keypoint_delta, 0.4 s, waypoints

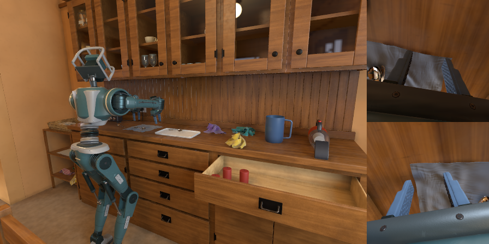R -245 352 1817, 11 98 16, -47 20 -86, 51. L -474 349 1958, 1 100 0, 57 -1 82, 50. Base. Camera 599, -1 20 98, 100 3 0

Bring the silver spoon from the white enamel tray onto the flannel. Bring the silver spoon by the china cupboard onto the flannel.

R462462474475518463473490461 L391474458499499500500499500 B500500500
